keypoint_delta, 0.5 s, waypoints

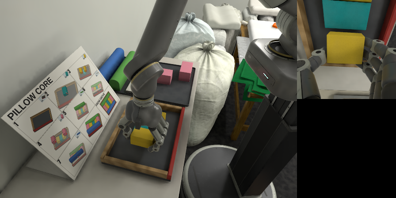R -9 579 446, 0 100 0, 97 0 -26, 75, tips 0 -54 176, 30 45 178, 0 45 178, -30 35 177. Base. Camera 1572, 1 66 75, 100 -2 0

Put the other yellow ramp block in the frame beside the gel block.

R497532503515501496487500505t500507500i500494499m500493499r500501500 B500500500
